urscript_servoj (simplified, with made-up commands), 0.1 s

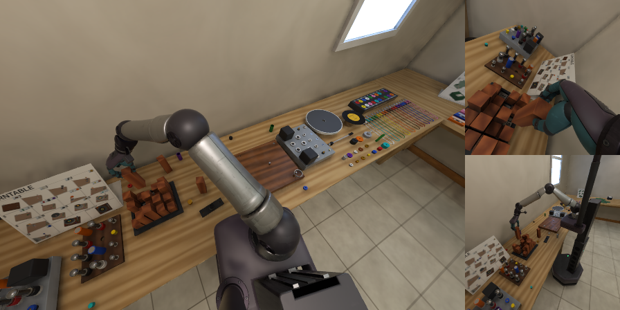R joints -38 57 13 59 30 48 -77, 458 533 297, -1 1 -100, -22 98 1, 35, tips 14 20 125, 24 69 126, 6 69 125, -10 43 56, -22 42 51. Torso joints 850. Base. Camera 14 141 925, 56 -13 -82, -23 -97 0
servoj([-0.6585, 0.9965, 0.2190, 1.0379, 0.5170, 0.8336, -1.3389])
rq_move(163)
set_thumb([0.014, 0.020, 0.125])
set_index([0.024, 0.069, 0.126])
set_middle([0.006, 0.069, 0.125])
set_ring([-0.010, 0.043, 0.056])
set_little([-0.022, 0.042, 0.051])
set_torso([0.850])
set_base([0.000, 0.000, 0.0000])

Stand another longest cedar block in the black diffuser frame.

servoj([-0.6594, 1.0253, 0.2186, 1.0275, 0.5308, 0.8310, -1.3791])
rq_move(202)
set_thumb([0.016, 0.040, 0.120])
set_index([0.023, 0.059, 0.123])
set_middle([0.005, 0.060, 0.122])
set_little([-0.021, 0.041, 0.052])
